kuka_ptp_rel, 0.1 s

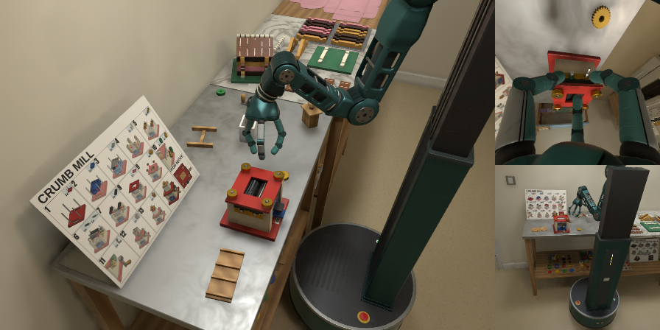R joints -32 6 124 -8 -101 -130, 354 223 1004, -18 36 -91, -94 22 27, 47, tips 0 -32 153, 27 16 152, -28 16 152. Torso joints 797. Base. Camera 89 965 1700, 28 -67 -69, -92 -39 0

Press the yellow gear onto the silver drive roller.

PTP_REL {A1 3.91, A2 -2.79, A3 -0.28, A4 5.62, A5 3.72, A6 -3.68}
